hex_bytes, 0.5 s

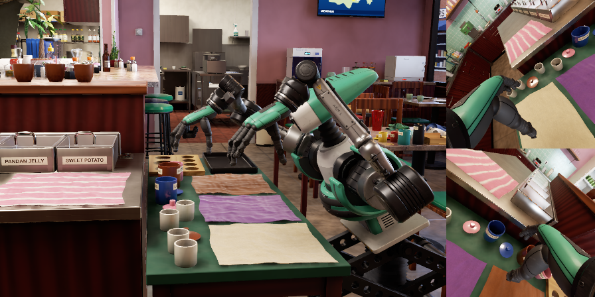R -89 286 1536, -8 100 -3, -99 -8 -12, 86, tips 15 -3 124, 24 98 125, 6 98 125, -10 40 66, -21 39 59. L 83 237 1157, -1 100 0, 99 1 13, 96, tips 15 12 123, 21 -106 124, 4 -106 125, -13 -107 122, -28 -104 102. Base. Camera 432, 0 18 98, 100 -2 0

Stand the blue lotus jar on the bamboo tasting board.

A81AAD9828E58068091A88008008008008008008008008008007FF80F800800800800800800800800800000800800800800800800800800800800800800800800800800800800
